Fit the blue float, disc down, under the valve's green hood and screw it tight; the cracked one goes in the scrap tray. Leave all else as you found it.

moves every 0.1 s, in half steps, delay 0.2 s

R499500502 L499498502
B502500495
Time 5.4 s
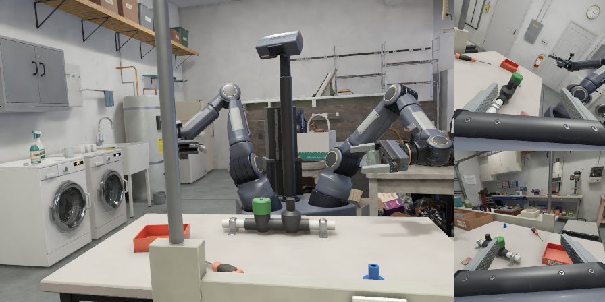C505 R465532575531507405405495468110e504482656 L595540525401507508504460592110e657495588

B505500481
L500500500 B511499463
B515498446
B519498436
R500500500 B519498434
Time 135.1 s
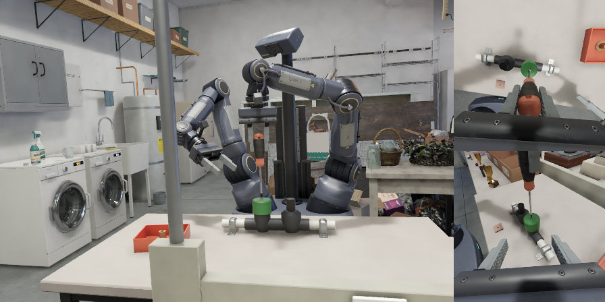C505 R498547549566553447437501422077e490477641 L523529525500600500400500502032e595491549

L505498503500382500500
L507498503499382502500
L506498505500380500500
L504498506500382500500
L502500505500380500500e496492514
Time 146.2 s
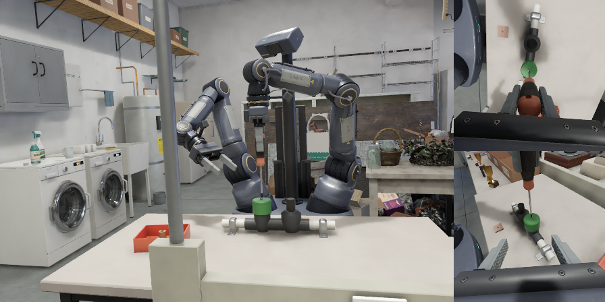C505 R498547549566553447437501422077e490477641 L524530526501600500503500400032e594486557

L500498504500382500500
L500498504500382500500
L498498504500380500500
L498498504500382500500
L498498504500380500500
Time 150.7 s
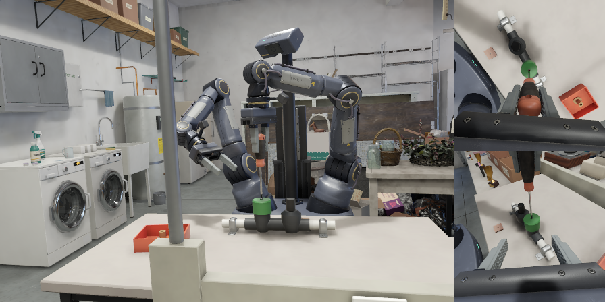C505 R498547549566553447437500422077e490477641 L524530526500600500416500445032e596490551

L502506501500536500500
L502506501500512500500
hold
L502502501
L503482499498506499500
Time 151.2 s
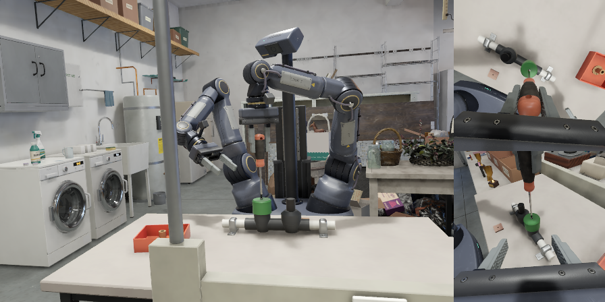C505 R498547549566553447437500422077e490477641 L523530526500600500402500481032e596491550

L503462497494508499500
L504456491480510500500e497492512
L507454485469512501500
L504490482463512499500
L502512477461510498500
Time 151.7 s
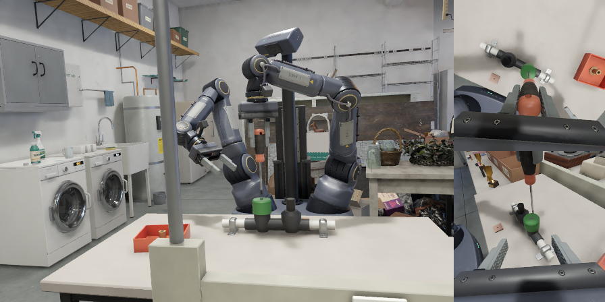C505 R498547549566553447437500422077e490477641 L524525524500599489401498486032e595489552

L502516477461510500500
L504514478461510500500
L504512478462512500500
L503512479462512500500
L500512480464514501500
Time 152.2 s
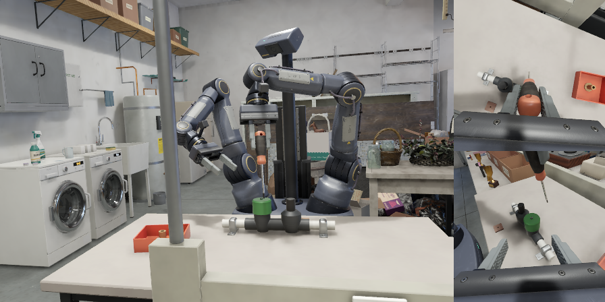C505 R498547549566553447437500422077e490477641 L524528517499590456400497496032e601485557

L500512480463518503500
L500512480467522505500
L499512484472526509500
L496510485475528511500
L496510485475530511500
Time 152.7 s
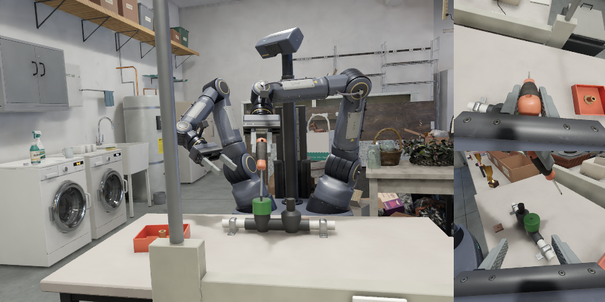C505 R498547549566553447437501422077e490477641 L523532512486573433401495515032e609482562

L495510487477532511500
R503498497500498500475 L496510489482534511500
R504486478498492499500 L495508491483534512500
R506474452498484499500 L493508490483536512500
R509462427497476497500 L493510492483536512500
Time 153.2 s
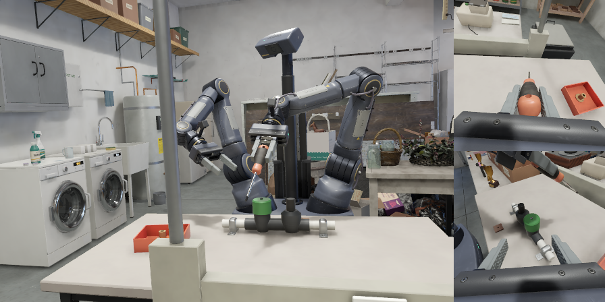C505 R498547547567553448439500421072e489477639 L521535508460557428410491543032e619481565

R511456413498472495500 L494510493485536513500
R511452408498470495500 L495508496488536512500e530508496
R510450410497470497500 L495508496488536512500
R511450408495468496500 L495508497488538512500
R510452410495470496500 L494510499491538511500
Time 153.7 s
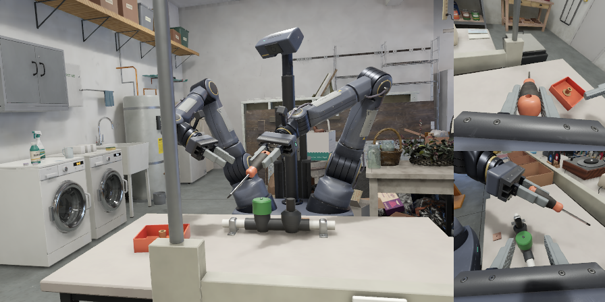C505 R501535524581550468463501407052e477480616 L519538506430541441432489573032e627482566

R509458423497476497500 L496508498491538511500
R507466442497482497500e479536422 L496508498491538511500
R505480469499490497500 L498506499490538513500
L500506500490538513500
L501504498490536513500e537576442
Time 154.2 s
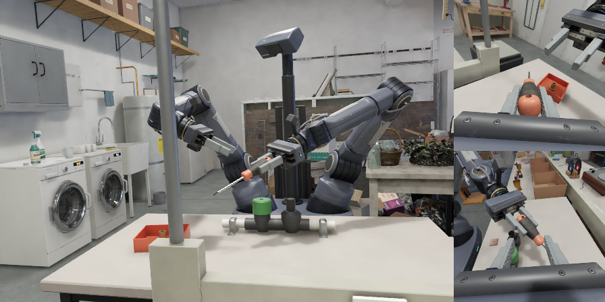C505 R502527508586547482479500402052e471488595 L518540506413531463458490590032e640496551

L499506502491538511500
L497506501492538512500
L497508501493540510500
L499508502493540510500e485528471
L500508504493538510500e475518473
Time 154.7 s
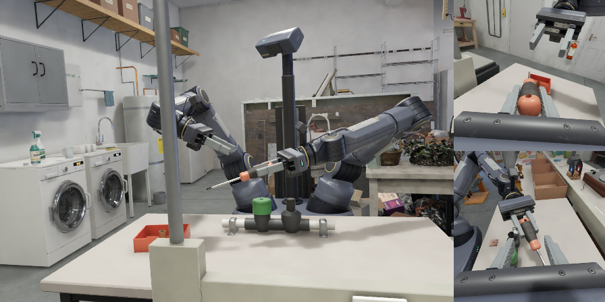C505 R502527508586547482479500402052e471488595 L518542505402520492491494599032e645510540

L501508503495538511500e471522471
L501506503496534509500e469522471
L504506502496522505500
L503500503
hold
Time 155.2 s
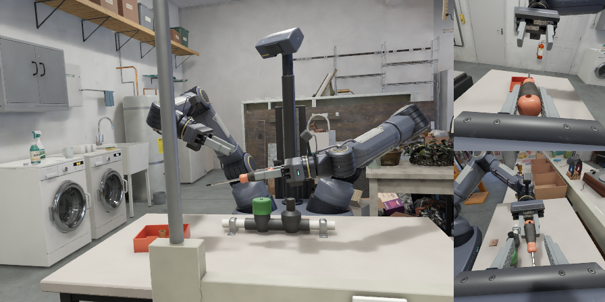C505 R502527508586547481479500402052e471488595 L518545505403513521521499598032e638515534

hold
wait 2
L499498502
L498496504
hold
hold
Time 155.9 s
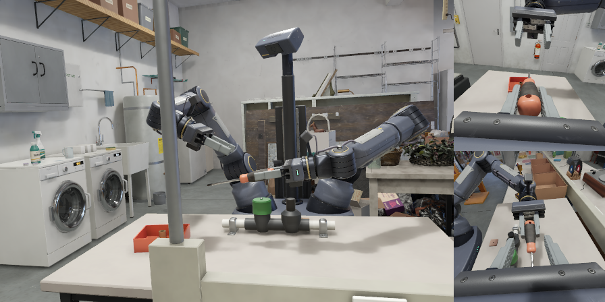C505 R502527508586547481479500402052e471488595 L518544505403514521521500598032e638515534

hold
R512520499
R524542496
R531556494
R531556494
R528552495
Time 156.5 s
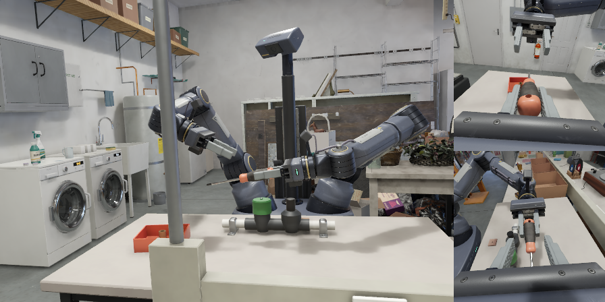C505 R505532508586547482479501402052e471488593 L518544505403514521521500598032e638515534

R523544497
R519538498
R516532499500500500466
R511520501
R504506502497498501500
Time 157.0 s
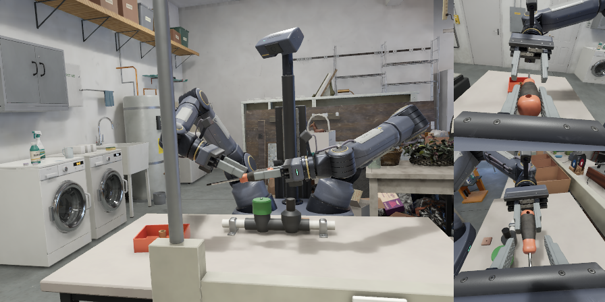C505 R511545506586547482479500402052e470490590 L518544505403513521521500598032e638515534

hold
R499498502
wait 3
R499498502500502500490
hold
hold
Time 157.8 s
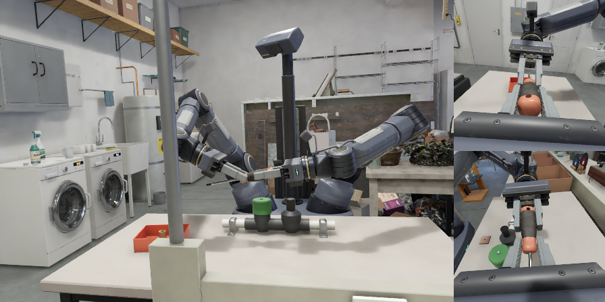C505 R512546506587547482480500402026e470490590 L518544505403513520521500598032e638515534

hold
R500498500 L501500503500502500526
hold
hold
hold
L502498501
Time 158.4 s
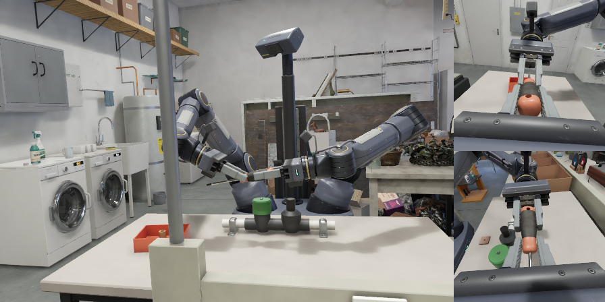C505 R512547506586547481479500402026e470490590 L518544505403513521522500598040e638515534

hold
L519496498
L545492492
L580488484
L602484479
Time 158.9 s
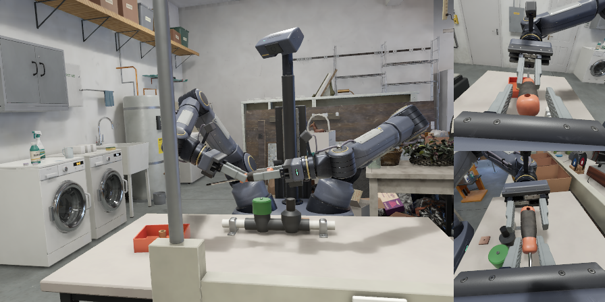C505 R512546506586547481479500402026e470490590 L520544505403514522522500598058e640514535

L604484480
L589486484
L560490490
L527496495
hold
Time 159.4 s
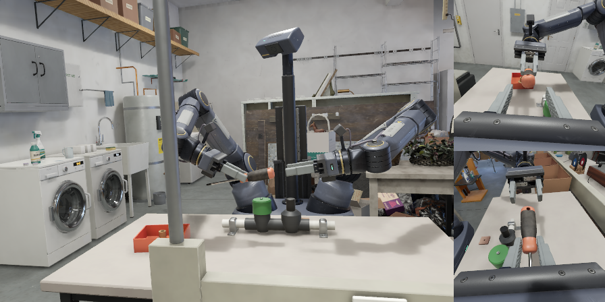C505 R512546506586547482479500402026e470490590 L543541500403514521521500598058e650510544

hold
hold
R489516475502510501500 L501498503
R479534446501522503500
R468552421503534503500
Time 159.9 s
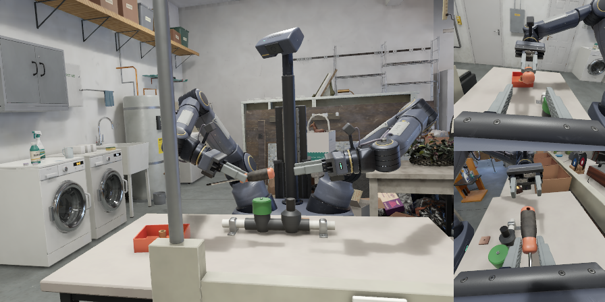C505 R512546506586547481479500402026e470491589 L544541499403513522522500598058e650510544

R465556413502538505500
R461560407502542505500
R461560407502542505500
R458562406502542505500
R459560406502542505500
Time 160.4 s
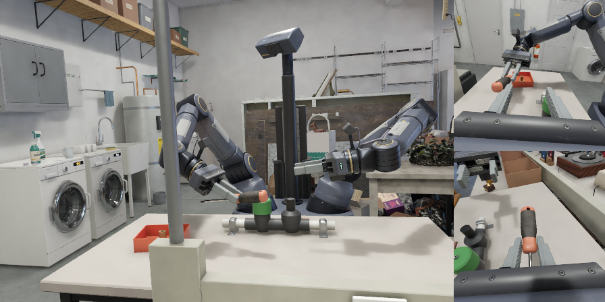C505 R504560485575551458451501413026e469498579 L544541499403513522522500598058e650510544

R458560408502542505500
R461560412502540505500
R468562430502532505500
R478558452501522503500
R487550476499512502500
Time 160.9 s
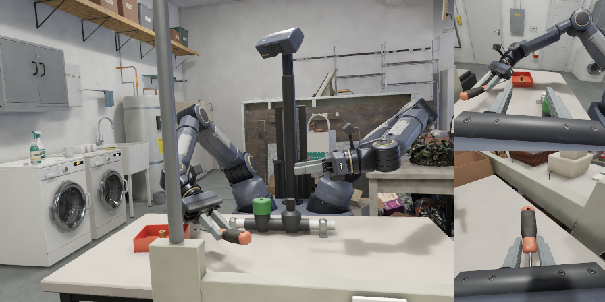C505 R494576461555555437424501435026e471508566 L544541499403513522522500598058e650510544

R493542492499506502500
R498534499
R501530503
R501518503
hold
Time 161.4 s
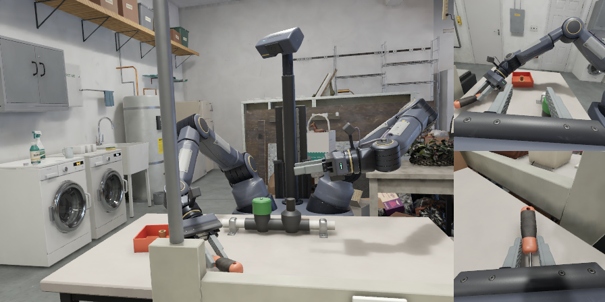C505 R492588456549556433419499441026e470514562 L544541500403513522522500598058e650510544

R501498503
hold
hold
hold
R499498502
hold
hold
R499498502500500500520
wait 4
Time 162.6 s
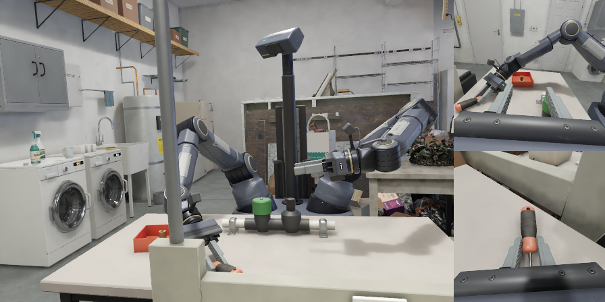C505 R491590457549556433419500441026e469515562 L544541499403513522522500598058e650510544

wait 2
R501498503
R499486506
R496466509
R492444514
R490432517
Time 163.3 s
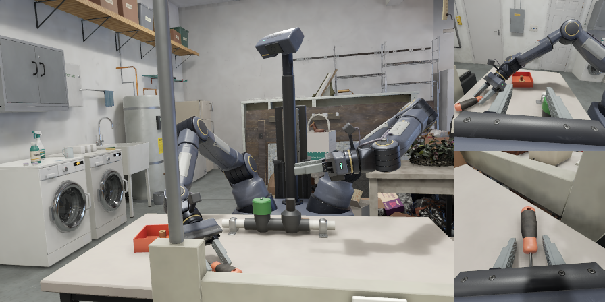C505 R491589457549556433419500441046e470513563 L544541499403513522522500598058e650510544

R485426524
R480416530
R479418532
R481432527
R488456517
